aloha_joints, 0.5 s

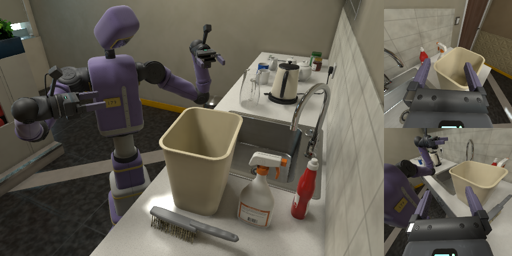R joints 62 34 -19 89 -49 86 -43, 351 -69 382, -20 98 -7, 98 20 -3, 68. L joints 17 52 68 138 -98 93 9, 259 333 420, 99 -7 -7, -8 -100 -5, 68. Torso joints 462. Camera 1081 -52 701, -80 30 -52, 35 94 0
[0.300, 0.907, 1.194, 2.415, -1.717, 1.626, 0.163, 1.00, 1.080, 0.588, -0.339, 1.545, -0.854, 1.494, -0.747, 1.00, 0.462]

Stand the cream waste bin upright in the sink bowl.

[0.334, 0.956, 1.200, 2.395, -1.694, 1.638, 0.191, 1.00, 1.120, 0.602, -0.346, 1.565, -0.836, 1.476, -0.720, 1.00, 0.415]
